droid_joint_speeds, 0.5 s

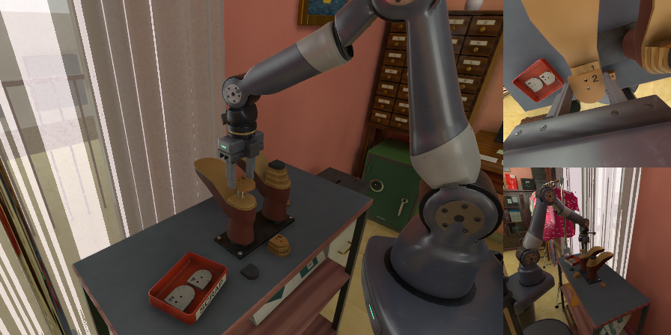R joints 19 31 88 0 61 15, 479 -141 209, 0 -1 -100, -55 -83 0, 53. Torso joints 538. Camera 351 488 570, 14 -88 -45, -98 -17 3

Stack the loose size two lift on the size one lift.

[0.00, 0.04, 0.03, 0.00, -0.07, 0.00, 0.61, 0.000]
